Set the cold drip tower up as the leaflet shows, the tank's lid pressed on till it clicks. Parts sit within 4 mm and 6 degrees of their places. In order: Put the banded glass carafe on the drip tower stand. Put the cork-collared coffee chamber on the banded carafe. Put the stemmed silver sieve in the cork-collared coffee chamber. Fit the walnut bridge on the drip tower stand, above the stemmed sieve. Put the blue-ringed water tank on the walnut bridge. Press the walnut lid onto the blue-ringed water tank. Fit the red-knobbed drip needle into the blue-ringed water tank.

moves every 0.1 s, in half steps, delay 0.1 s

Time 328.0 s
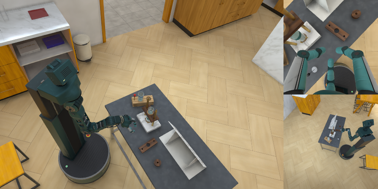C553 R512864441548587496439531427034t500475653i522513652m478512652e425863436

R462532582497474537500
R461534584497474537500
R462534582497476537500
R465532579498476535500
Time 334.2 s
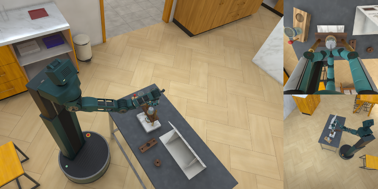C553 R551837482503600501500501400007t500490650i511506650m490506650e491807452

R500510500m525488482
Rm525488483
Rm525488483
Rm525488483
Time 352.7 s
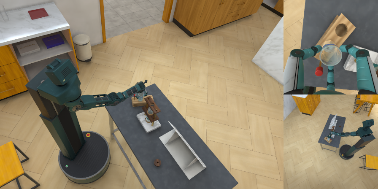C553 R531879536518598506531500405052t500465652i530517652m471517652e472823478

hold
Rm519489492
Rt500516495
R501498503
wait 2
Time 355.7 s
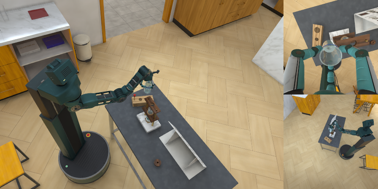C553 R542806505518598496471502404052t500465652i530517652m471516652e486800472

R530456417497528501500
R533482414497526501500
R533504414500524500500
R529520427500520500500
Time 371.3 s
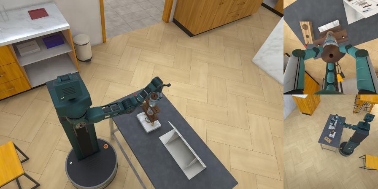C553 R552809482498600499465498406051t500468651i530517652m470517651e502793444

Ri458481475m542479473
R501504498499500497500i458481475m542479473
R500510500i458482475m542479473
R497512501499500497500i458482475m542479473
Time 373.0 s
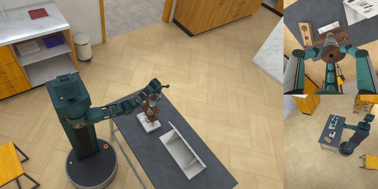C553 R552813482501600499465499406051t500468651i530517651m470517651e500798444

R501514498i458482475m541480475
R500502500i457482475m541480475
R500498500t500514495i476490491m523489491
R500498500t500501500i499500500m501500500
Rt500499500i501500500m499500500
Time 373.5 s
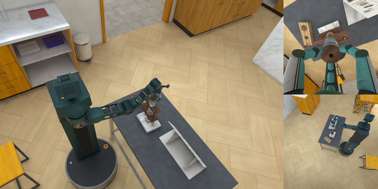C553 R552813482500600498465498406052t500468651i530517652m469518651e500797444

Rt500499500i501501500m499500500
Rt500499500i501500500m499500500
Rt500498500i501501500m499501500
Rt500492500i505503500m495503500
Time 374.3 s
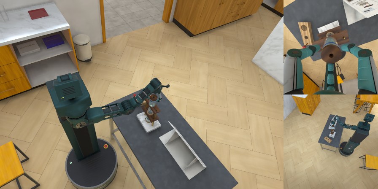C553 R552813482500600498465498406070t500457652i537521652m462522652e500797444

R500462500
R493448517501500496500t500502500i497499500m503498499
R480446544505498489500t500510498i487493498m513492497
R466466569510496486500t500504500i496498500m504498500
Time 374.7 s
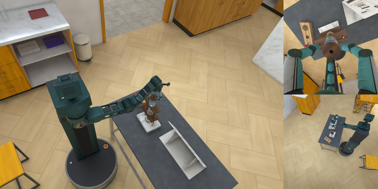C553 R551805485502600499465500406068t500458652i536521652m464521652e500791447

R457500585511496485500t500507499i492495499m508495499
R455534584510494486500t500514497i485491495m516491495
R457558572509494492500t500502500i497498500m503498500
R459574558508494496500i504502502m496502502
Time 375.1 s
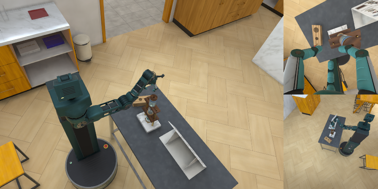C553 R542807502512599507469511405038t500471650i523513649m478513649e492802456

R461582553504494499500t500493502
R462586549502494501500t500498502i504503502m495503502
R463588545502494501500t500500501
R462590543501494503500i499499500m502499500
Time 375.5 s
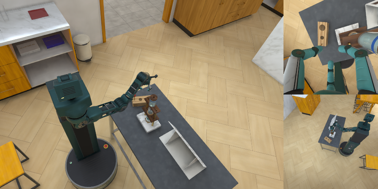C553 R533825514512599510474513404052t500466653i529517653m471517653e483815458

R462590541498496506500t500505499i492496498m508495498
R465590539496496507500t500503500i498499500m502499500
R462592541493496508500t500508498i492495497m508495497
R463588539493498508500t500501500i501501501m499501501
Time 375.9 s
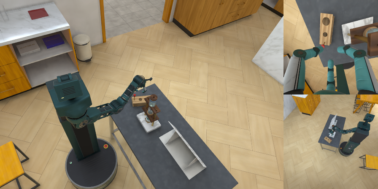C553 R525845523508599508477510403043t500469652i525515652m475515652e476823460

R465584537493498508500
R469572532493498508500t500498501
R476556524496498507500
R485534516498498506500
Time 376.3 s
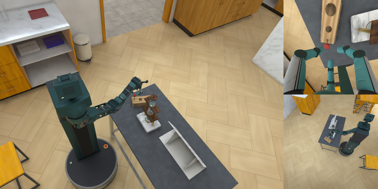C553 R518862530501600502478502403043t500470652i526515653m474515653e472823463

R494514506
hold
hold
R499526502501500496500
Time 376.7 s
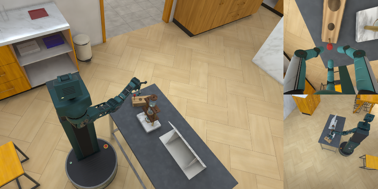C553 R516865532499600502478502402043t500470652i526515653m474515653e472823464

R500550506504500495500t500503500i497498500m503498500
R498552506504500495500t500505500i495497500m505497500
R498540506504500495500t500505500
R499522504t500505500i495497500m505497500
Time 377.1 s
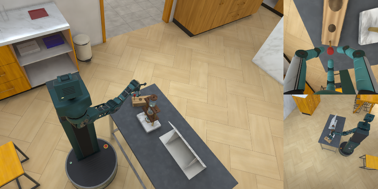C553 R516875533503600504478505402035t500474652i522513653m478513653e470827462

Rt500502500i497498499m504498499
Rt500510496i487492494m514492494
Rt500504500i496498500m504498500
R501500498t500503501i498499501m502499501
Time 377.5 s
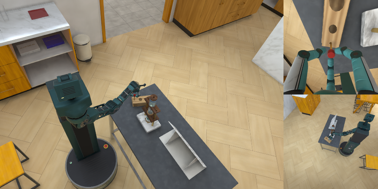C553 R516876533503600505479505402019t500481651i515509650m486508650e470827462

Rt500502499i497498499m503498499
Rt500512493i484491490m516491490
Rt500520488i474485481m526485481
Rt500521488i474485481m526485480
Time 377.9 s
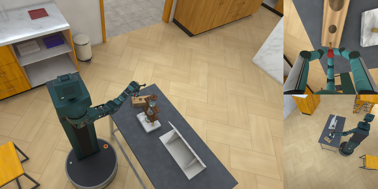C553 R516876533503600505479505402016t500482651i514508650m487508651e470827462

Rt500520489i476486483m525486482
hold
hold
R500484500
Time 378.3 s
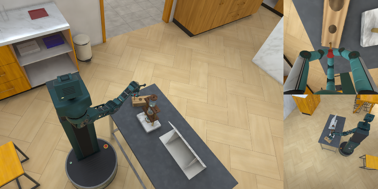C553 R516876533503600505479505402015t500483650i513508650m487507650e470827462

R498470499
R498460499
R499456497
R502442494
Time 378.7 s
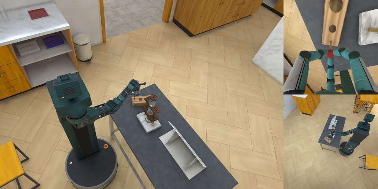C553 R516868533503600505479505402015t500483650i513508650m487507650e470826463

R506430487499502502500
R516418476499504502500
R523410465499506502500
R528406458497508501500
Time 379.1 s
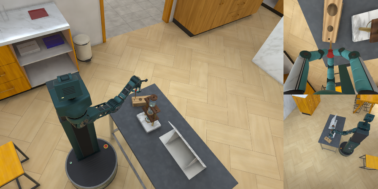C553 R519851528503600505476505403015t500483650i513508650m487507650e474822463

R530406459498506499500
R530406459498506499500
R527408460499508502500
R527408460499508502500
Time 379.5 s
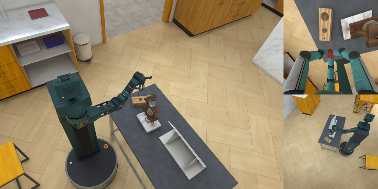C553 R526828518502600504470505405015t500483650i513508650m487507650e481813462

R527408460497508501500
R528406458497508501500
R528406458500508500500
R528408458500508500500
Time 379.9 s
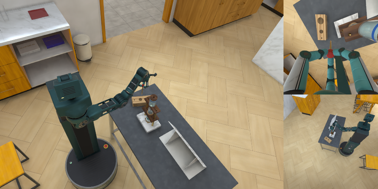C553 R532810510502600503465504407015t500483650i513508650m487507650e489800461

R528408458499508502500
R528408458497508501500
R528408456498508499500
R529408454500510500500
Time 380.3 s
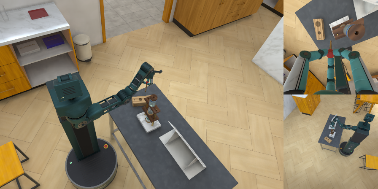C553 R538790501502600502459503409015t500483650i513508650m487507650e495783457

R530414451500510500500
R537428442500510500500
R543446436500510500500
R542478438498508499500
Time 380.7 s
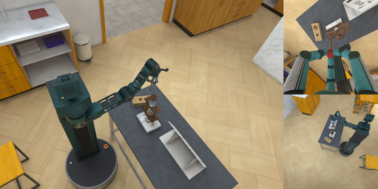C553 R546774489501600502452503412015t500483650i513508650m487507650e499767450

R536506446498506499500i477485483m524485482
R520526469i477485483m524485482
R507530490i477485483m524485482
R500520500i477485483m524485482
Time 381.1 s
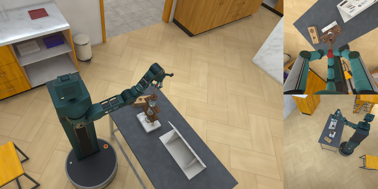C553 R551778481502600502450502414015t500483650i513508650m487507650e502770445

Ri477485483m523485482
Ri477485483m523485482
Ri477485483m523485482
R500500500i477485483m523485483
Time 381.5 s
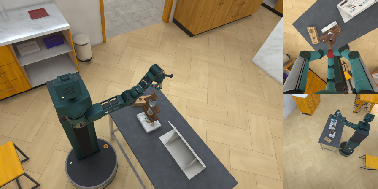C553 R551779481502600501450502414015t500483650i513508650m487507650e502771445

R499504502i477485483m523485483
R499510502i477485483m523485483
R500512500i477485483m523485483
R500510500i477485483m523485483
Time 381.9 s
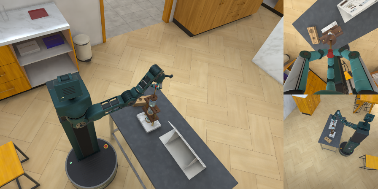C553 R551781481502600501450502414015t500483650i513508650m487507650e502773445

R501510498i477484483m523485483
R500510500i477484483m523484483
R500510500i477484483m523484483
R500510500i477484483m523484483
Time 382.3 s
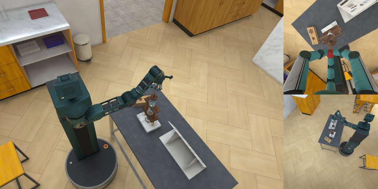C553 R551783481502600501450502414015t500483650i513508650m487507650e502775445

R500512500i477484483m523484483
R498510499i477484483m523484483
R498506499i477484483m523484483
Ri477484483m523484483
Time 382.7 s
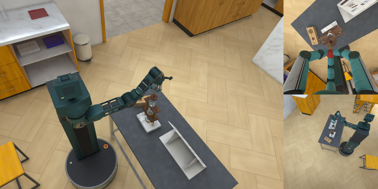C553 R551785481502600501450502414015t500483650i513508650m487507650e502777445

Ri477484483m523484483
Ri477484483m523484483
R500502500i477484483m523484483
R500514500502500501500i477484483m523484483
R500528500i477484483m523484483
R501538498i477484483m523484483
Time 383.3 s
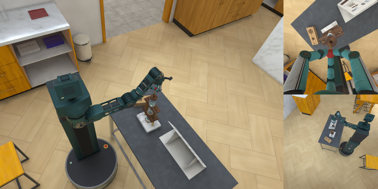C553 R551787481502600502450503414015t500483650i513508650m487507650e502781445

R500540500i477484483m523484483
R500542500i477484483m523484483
R500542500i477484483m523484483
R498542499i477484483m523484483
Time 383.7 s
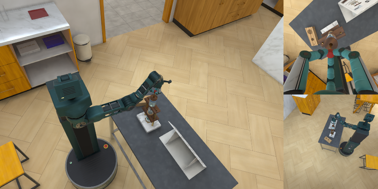C553 R551797481502600502450503414015t500483650i513508650m487507650e501789445

R498540499i477484483m523484483
R500538500i477484483m523484483
R500536500i477484483m523484483
R500526500i478484483m523484483
